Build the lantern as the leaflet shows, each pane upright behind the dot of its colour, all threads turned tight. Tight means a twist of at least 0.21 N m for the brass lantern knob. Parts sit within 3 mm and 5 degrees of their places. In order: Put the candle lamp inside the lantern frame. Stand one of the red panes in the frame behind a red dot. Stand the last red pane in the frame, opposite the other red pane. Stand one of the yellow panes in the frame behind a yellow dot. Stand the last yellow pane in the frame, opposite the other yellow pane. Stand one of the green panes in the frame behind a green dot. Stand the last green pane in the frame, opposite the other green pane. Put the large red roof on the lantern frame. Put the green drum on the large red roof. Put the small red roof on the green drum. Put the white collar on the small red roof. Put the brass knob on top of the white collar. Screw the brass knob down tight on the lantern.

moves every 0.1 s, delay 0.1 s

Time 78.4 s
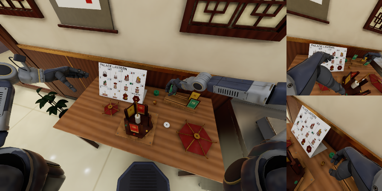C551 R549625363470595499488497599018t515530625i524563625m506563626r490540566l479539559e617548281 L421588347578562488485500401096t515512623i521394624m504394625r487393622l472396602e381591257

R550502510499514500500e508500486
R549503510500514500500e506502489
R549503510500515500500e506502489
R549505510499515500500e504503493
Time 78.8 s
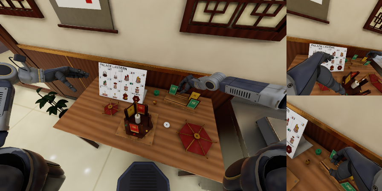C551 R570626368470595505510498599018t515530625i524563625m506563626r490540566l479539559e620548275 L421587347578562488485500401096t515512623i521394624m504394625r487393622l472396602e381591257

R549506510499514500500e503507496
R549508510500514500500e503508496
R549510510500514500500e501509501
R545513510500513500500
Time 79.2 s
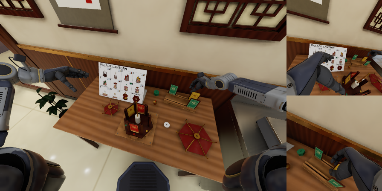C551 R592630373471595510532499595018t515530625i524563625m506563626r490540566l479539559e621551273 L421587347578562488485500401096t515512623i521394624m504394625r487393622l472396602e381591257

R540516508500510499500
R530517506500507499500
R517515503500504500500
R507510501500502500500
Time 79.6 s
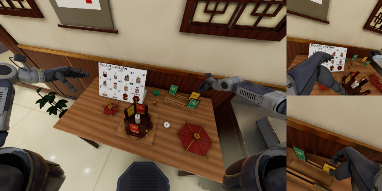C551 R607637376473595514544500590018t515530625i524563625m506563626r490540566l479539559e621558274 L421588347578562488485500401096t515512623i521394624m504394625r487393622l472396602e381591257

R503505500
R501502499
hold
hold
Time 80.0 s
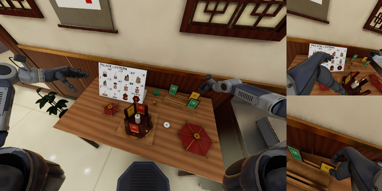C551 R609640377473595514545500589018t515530625i524563625m506563626r490540566l479539559e621560274 L421588347578562488485500401096t515512623i521394624m504394625r487393622l472396602e381591257

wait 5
R499499499
hold
hold
R499499499
hold
R499501500
R497505506500499500500
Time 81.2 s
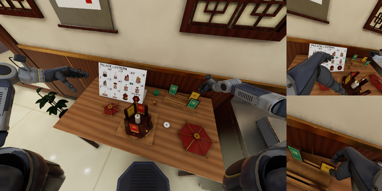C551 R608640377473595514545500589018t515530625i524563625m506563626r490540566l479539559e621560274 L421588347578562488485500401096t515512623i521394624m504394625r487393622l472396602e381591257

R495511511500497500500e493512513
R496515510
R497516506500499500500
R499515502
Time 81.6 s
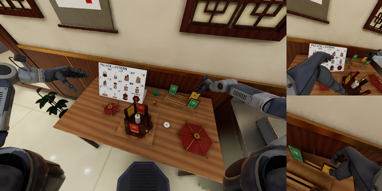C551 R607645381472595513543500591018t515530625i524563625m506563626r490540566l479539559e619565279 L421588347578562488485500401096t515512623i521394624m504394625r487393622l472396602e381591257

R500513499
R500508499
R500502499
hold
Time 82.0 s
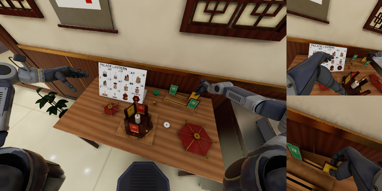C551 R606650381472595513542500591018t515530625i524563625m506563626r490540566l479539559e618568280 L421587347578562488485500401096t515512623i521394624m504394625r487393622l472396602e381591257

R500499499
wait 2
Rt500506500i500496501m500494500
hold
Rt500506500i500494500m500494500
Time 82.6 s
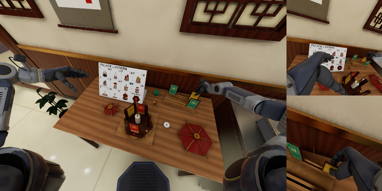C551 R607650381472595513542500591010t515534625i524560626m506559626r490540566l479539559e618568280 L421588347578562488485500401096t515512623i521394624m504394625r487393622l472396602e381591257

Rt500505499i500493499m500494499
Rt500505500i500493500m500494500
Rt500503500i500494500m500495500
Rt501505498i499498498m500499498
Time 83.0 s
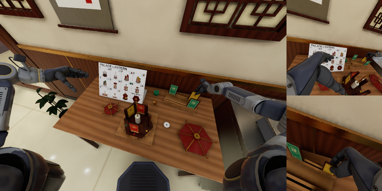C551 R607650381472595513542500591002t515536625i524554627m506554626r490540566l479539559e618568280 L421588347578562488485500401096t515512623i521394624m504394625r487393622l472396602e381591257

Rt501510496i498497497m500497497r500500497l500501498
Rt502514494i498497497m499496496l501500497
Rt501512496i499495498m499495497r500500497l501500497
R500494499i499494498m499494497r500500497l501501498
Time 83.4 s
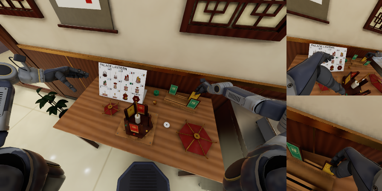C551 R607650381472595513542500591001t515539624i523555625m506555625r490540563l479539556e618568280 L421588347578562488485500401096t515512623i521394624m504394625r487393622l472396602e381591257

R500484498r500500497l500500498
R500477498r500500497l500500498e503486497
R499474499500499500500e502485499
R491472498500497501500m500494498r500501497l500501498e502483498
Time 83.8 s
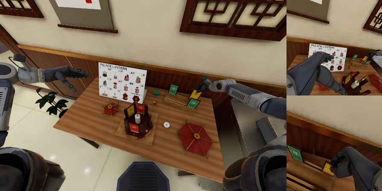C551 R606641381472595513542500591001t515539624i524554625m506554625r490540559l479539554e619563278 L421587347578562488485500401096t515512623i521394624m504394625r487393622l472396602e381591257

R479469497500495501500
R467470495500492501500
R459471494499488502500r499501499l500501499
R455474492499485503500e499492501
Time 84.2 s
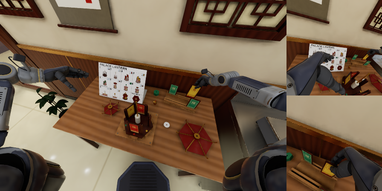C551 R593628380469595509531501595001t515539624i524554625m506554625r490541557l479540552e620555277 L421587347578562488485500401096t515512623i521394624m504394625r487393622l472396602e381591257

R454476490499484503500
R453478489499484502500r500501499l500501499
R453479487499484502500
R453480484499485503500e497496505
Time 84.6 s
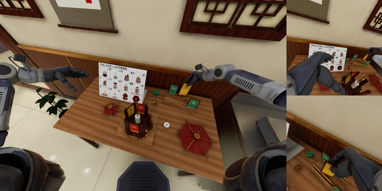C551 R573619375465594499507503600001t515539624i524554625m506554625r490542556l478542551e619553278 L421587347578562488485500401096t515512623i521394624m504394625r487393622l472396602e381591257

R453481482499485503500e496494506
R454482480499484503500e497498505
R456484477499484503500e496501507
R457485475499485502500
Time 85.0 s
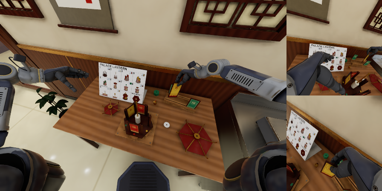C551 R552611366463592490483504598001t515539624i524554625m506554625r490542556l478542551e618551280 L421588347578562488485500401096t515512623i521394624m504394625r487393622l472396602e381591257

R457485472499485502500
R459486469499484503500
R460487467499484503500e497500505
R462489465499485503500e496498506
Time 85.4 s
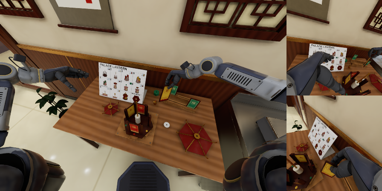C551 R534605353464591480461505592001t515539624i524554625m506554625r490542556l478542551e617551282 L421587347578562488485500401096t515512623i521394624m504394625r487393622l472396602e381591257

R463490464499485503500e496502507
R465492462499484503500e496503507
R467495459499484502500e494505509
R469499460499486502500e496507508
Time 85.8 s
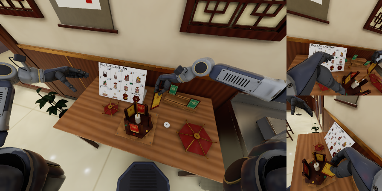C551 R518602336467589470440504580001t515539624i524554625m506554625r490542556l478542551e615551285 L421587347578562488485500401096t515512623i521394624m504394625r487393622l472396602e381591257

R472504462499489502500e494505509
R479508469499492502500e494505508
R488511481500496501500
R495510491500498501500
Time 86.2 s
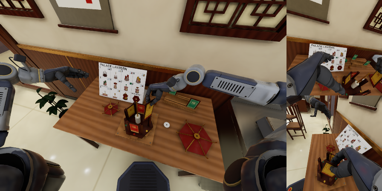C551 R509605324469589466430503572001t515539624i524554625m506554625r490542556l478542551e614553288 L421588347578562488485500401096t515512623i521394624m504394625r487393622l472396602e382591257

R499507496
R500503498
hold
hold
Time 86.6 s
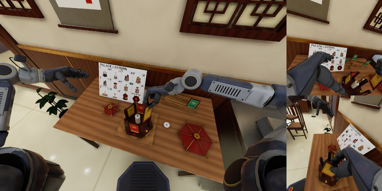C551 R508607323469588465430503571001t515539624i524554625m506554625r490542556l478542551e613555288 L421588347578562488485500401096t515512623i521394624m504394625r487393622l472396602e381591257

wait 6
R502500499
hold
hold
hold
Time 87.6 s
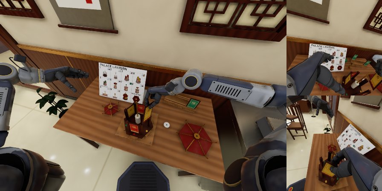C551 R508608323469588465430503571001t515539624i524554625m506554625r490542556l478542551e613555288 L421588347578562488485500401096t515512623i521394624m504394625r487393622l472396602e381591257

R500500498502500500500
R499501496505501501500
R500502496506501501500
R501502497
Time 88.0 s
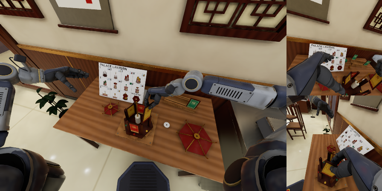C551 R508608322468590470430499572001t515539624i524554625m506554625r490542556l478542551e614554287 L421588347578562488485500401096t515512623i521394624m504394625r487393622l472396602e381591257

R501502499
R500504499
R500505499
R501504499
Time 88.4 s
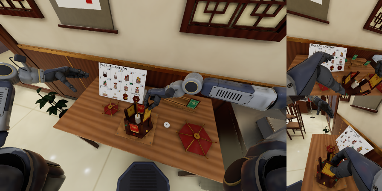C551 R508610322468590471430498572001t515539624i524554625m506554625r490542556l478542551e614555287 L421588347578562488485500401096t515512623i521394624m504394625r487393622l472396602e381591257

R502503500
hold
R502501500501500499500
R501501499502500499500
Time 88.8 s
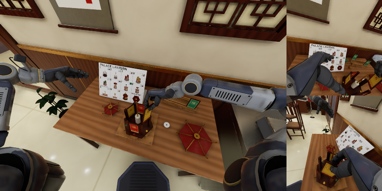C551 R508611323468590471430498572001t515539624i524554625m506554625r490542556l478542551e614556287 L421588347578562488485500401096t515512623i521394624m504394625r487393622l472396602e381591257

R500501498502500499500e499492501
R499502497502500498500e496490504
R497503496502500498500
R497503495502500498500
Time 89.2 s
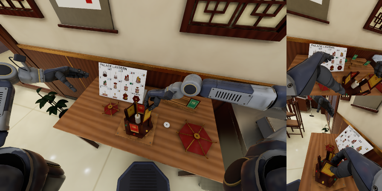C551 R508613322470592474430498572001t515539624i524554625m506554625r490542556l478542551e613553288 L421588347578562488485500401096t515512623i521394624m504394625r487393622l472396602e382591257

R498503495503500498500
R498503496503500498500
R497503496502500498500
R498502497501500498500
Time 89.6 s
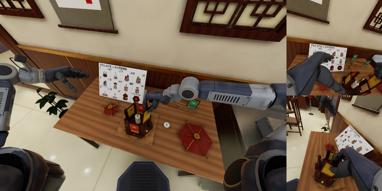C551 R506614321473594477430498572001t515539624i524554625m506554625r490542556l478542551e611549290 L421588347578562488485500401096t515512623i521394624m504394625r487393622l472396602e382591257

hold
hold
hold
R499507496503500498500
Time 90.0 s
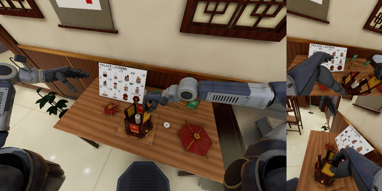C551 R506614321474594477430498572001t515539624i524554625m506554625r490542556l478542551e611549290 L421588347578562488485500401096t515512623i521394624m504394625r487393622l472396602e382591257

R496516494505501496500e490492510
R495525494503500497500e488502513
R497532496502500498500m500493497e493518511
R500536498e497527508
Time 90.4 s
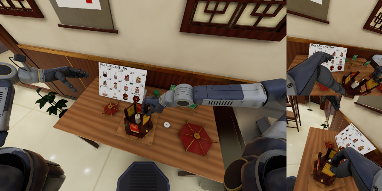C551 R505624319479596482430498572001t515539624i524554625m506554625r490542556l478542551e607550295 L421587347578562488485500401096t515512623i521394624m504394625r487393622l472396602e382591257

R501537499
R501536498
R501534498
R501527499
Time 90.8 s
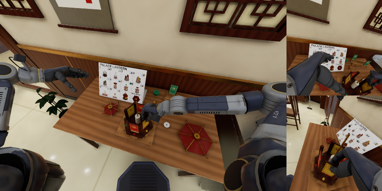C551 R504640319479596482431498572000t515539624i524554625m507554625r490542556l478542551e607565296 L421588347578562488485500401096t515512623i521394624m504394625r487393622l472396602e381591257

R501520499
R501510499
R501503499
hold
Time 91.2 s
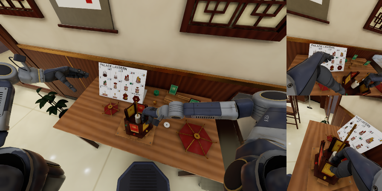C551 R505646319479596482431498572001t515538624i523554625m507554625r490542556l478542551e606570295 L421588347578562488485500401096t515512623i521394624m504394625r487393622l472396602e381591257

hold
Rt500505498i499497499m500497498
Rt499500500i499500500m500499500
Rt500499500i500502500m500502500
Rt500498500i500503500m500503500
Rt500496500i501504500m500504500
Rt500493500i500507500m500508500r500499502l500499501
Rt500495500r500497503l500500503
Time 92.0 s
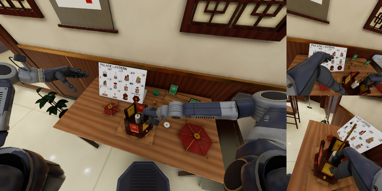C551 R505646319479596482431498572011t515533624i524559625m507560626r490542557l478542551e606570295 L421588347578562488485500401096t515512623i521394624m504394625r487393622l472396602e381591257

Rr500499506l500499503
Rm500501500r500499504l501498506
Rr500500503
R501493499r500500502l500500503
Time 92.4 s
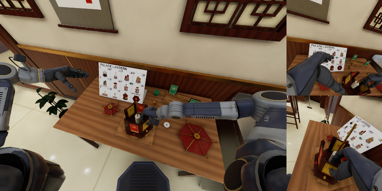C551 R505646319479596482431498572018t515531624i523563625m507564626r490540562l478539557e606570295 L421588347578562488485500401096t515512623i521394624m504394625r487393622l472396602e381591257

R501482499r500500502l500500502
R504474500500501500500r500500502e502474501
R509471502500502500500r500500502e506468498
R520472507500506500500r500500502e512467488
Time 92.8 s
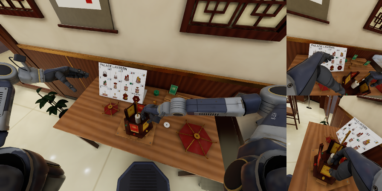C551 R507636320479596483432498573018t515531624i523563625m507564626r490540565l478539559e608560294 L421588347578562488485500401096t515512623i521394624m504394625r487393622l472396602e382591257

R534476513500512501500e519472476
R543482517499516501500e524479468
R547487518499517501500e522483466
R548490519499518500500e519487467
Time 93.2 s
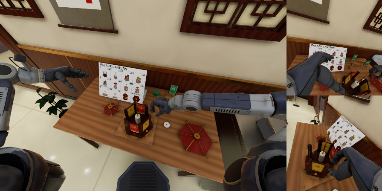C551 R523628327474596487449498586018t515531624i523563625m507564626r490540566l478539559e617550282 L421587347578562488485500401096t515512623i521394624m504394625r487393622l472396602e381591257

R548493520500518500500e516488469
R548495520500518500500
R549497519499518500500
R549498519499518501500e507496478
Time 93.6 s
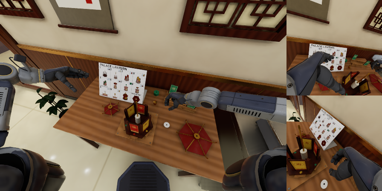C551 R544626336471596494474499597018t515531624i523563625m507564626r490540566l478539559e623547269 L421588347578562488485500401096t515512623i521394624m504394625r487393622l472396602e381591257

R548499519500518501500e506498480
R548501520500518500500e504501486
R548502520500518500500e504503488
R548504519500518500500e504505490
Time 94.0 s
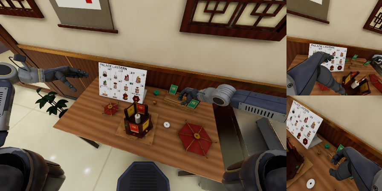C551 R565626346469595502502499600018t515531624i523563625m507564626r490540566l478539559e625546261 L421587347578562488485500401096t515512623i521394624m504394625r487393622l472396602e381591257

R548506519500519500500e502507495
R547508519499518500500
R546510518499518500500
R544513517500517500500
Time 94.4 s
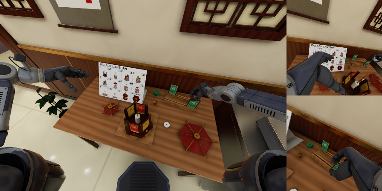C551 R586629354470595509529500596018t515531624i523563625m507564626r490540566l478539559e626550259 L421587347578562488485500401096t515512623i521394624m504394625r487393622l472396602e381591257

R539518516500515500500e500517507
R529519512500511500500e499515509
R516517507
R507513502500502499500
